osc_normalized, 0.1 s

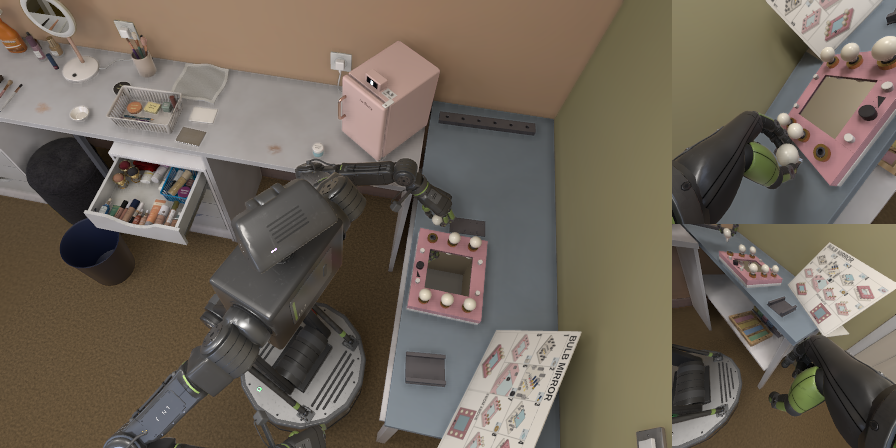R 235 -243 120, -18 20 -96, 65 76 3, 26, tips 15 18 124, 15 75 126, 6 43 74, -10 40 66, -21 39 59. L 229 494 130, 13 18 -97, -99 0 -14, 29, tips 14 -25 124, 24 -68 125, 6 -70 125, -10 -43 56, -22 -42 50. Base. Camera 367 -319 1441, -26 41 -87, 84 54 0

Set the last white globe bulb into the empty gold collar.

[0.000, 0.000, 0.000, 0.000, 0.000, 0.000, 0.45, 0.000, 0.000, 0.000, 0.000, 0.000, 0.000, 0.000, 0.000, 0.000, 0.000, 0.000, 0.000, 0.000, 0.000, 0.000, 0.015, -0.051, -0.042, 0.016, -0.012, -0.059, 0.70, 0.000, 0.000, 0.000, 0.000, 0.000, 0.000, 0.000, 0.000, 0.000, 0.000, 0.000, 0.000, 0.000, 0.000, 0.000, 0.000, 0.000, 0.000]
